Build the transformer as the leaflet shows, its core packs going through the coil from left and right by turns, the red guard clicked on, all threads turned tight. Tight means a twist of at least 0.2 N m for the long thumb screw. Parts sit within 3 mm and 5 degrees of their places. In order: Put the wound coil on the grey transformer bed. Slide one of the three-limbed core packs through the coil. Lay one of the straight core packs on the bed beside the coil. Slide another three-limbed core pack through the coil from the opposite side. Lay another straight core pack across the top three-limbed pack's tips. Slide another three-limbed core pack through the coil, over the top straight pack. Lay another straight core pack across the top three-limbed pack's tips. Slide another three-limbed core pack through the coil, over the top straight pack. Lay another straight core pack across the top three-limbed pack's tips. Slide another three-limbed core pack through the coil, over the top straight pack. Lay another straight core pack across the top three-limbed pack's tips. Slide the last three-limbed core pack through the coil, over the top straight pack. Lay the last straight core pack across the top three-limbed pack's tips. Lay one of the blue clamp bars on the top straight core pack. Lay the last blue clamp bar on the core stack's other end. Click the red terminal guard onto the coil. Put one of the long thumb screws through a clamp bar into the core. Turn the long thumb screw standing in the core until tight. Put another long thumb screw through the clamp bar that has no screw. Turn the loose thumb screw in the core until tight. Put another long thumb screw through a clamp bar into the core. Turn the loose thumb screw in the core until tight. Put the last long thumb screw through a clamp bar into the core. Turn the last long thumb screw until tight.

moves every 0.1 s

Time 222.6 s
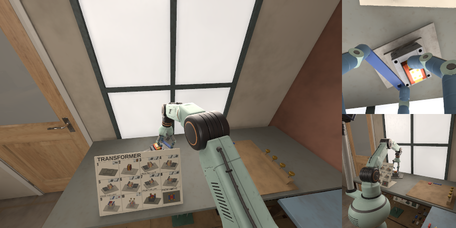C532 R484643385486598488408492539068t500446647i520511642m463533646e526552316

R446509501500513501500
R448510502500511501500
R454511503500510501500
R464515504500508501500
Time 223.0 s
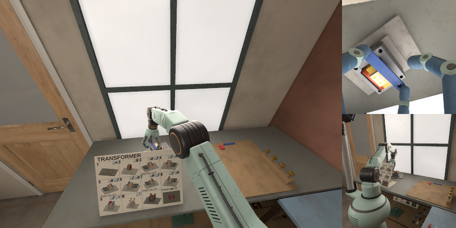C532 R463647385484598490416492554068t500446647i520511642m463533646e515563318

R476518506500505501500
R490518507500503501500
R501515506
R504508503
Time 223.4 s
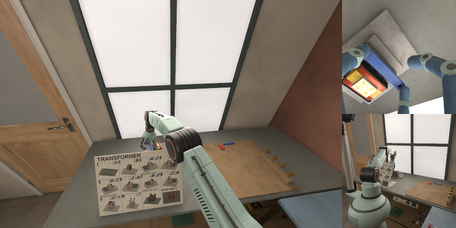C532 R459654387483598490418492557068t500446647i520511642m463533646e512572320

R503502501
hold
R500500500
hold
R501500501499500502500
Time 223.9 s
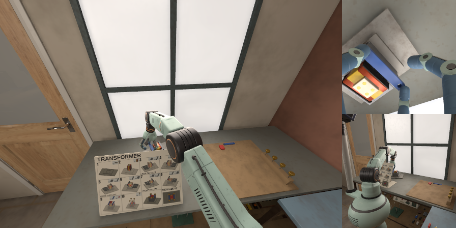C532 R459655388483598490418491557068t500446647i520511642m463533646e512572320

R502500502499500503500
R503500502498500503500
R503500502498500503500
R503500502498501503500
